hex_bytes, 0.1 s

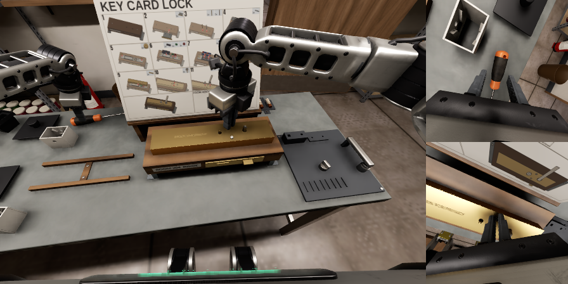R 46 339 323, 0 100 0, 73 0 69, 8. L -472 416 449, -32 95 7, -31 -17 94, 46. Base. Head -1 53. Camera 468, 0 80 60, 100 0 0

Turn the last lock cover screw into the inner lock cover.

8017FB8008028027F6FFF800800800800800800957800800800800800
